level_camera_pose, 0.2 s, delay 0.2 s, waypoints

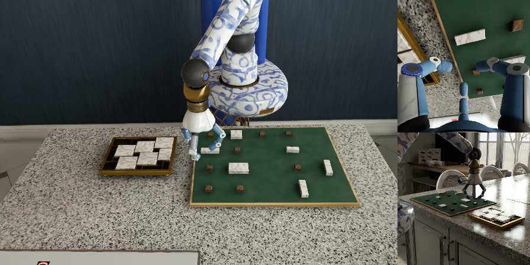R -27 638 833, 0 100 -1, 69 -1 -73, 49, tips 0 -32 133, 28 16 134, -29 16 133. Base. Camera 694, -3 56 82, 100 5 0
R493659458500600499569499427049t500500500i500500500m500500500 B500500500

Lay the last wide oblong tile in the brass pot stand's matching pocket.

R499660456501600499579499439049
